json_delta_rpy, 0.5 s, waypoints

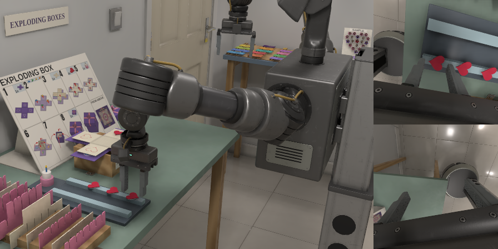R 393 -361 273, 0 0 -100, -95 -32 0, 110. L 392 374 49, 0 0 -100, 100 0 0, 43. Base. Camera -158 1318 653, 37 -86 -36, -91 -42 5

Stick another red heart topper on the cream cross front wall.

{"right": {"position": {"x": 0.2, "y": -0.4, "z": -0.4}}, "left": {"position": {"x": 0.0, "y": -0.2, "z": -13.9}, "rotation": {"roll": 0.0, "pitch": 0.0, "yaw": -0.4}}, "base": {"forward": -0.1, "left": 0.0, "turn_left": 0.0}}
